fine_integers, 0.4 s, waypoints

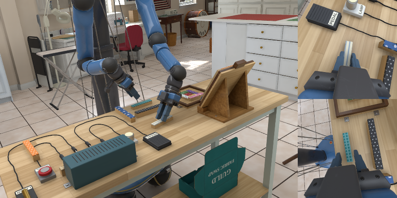R 310 -151 76, 12 52 -84, 97 -22 0, 41. L 546 -220 33, -5 -58 -81, -100 8 0, 23. Camera 1307 -1098 585, -64 68 -36, 74 66 -8
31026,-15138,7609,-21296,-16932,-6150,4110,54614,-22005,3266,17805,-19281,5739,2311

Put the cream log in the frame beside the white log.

31028,-15131,7611,-21297,-16933,-6151,4110,54148,-20698,6537,18326,-18900,5891,110
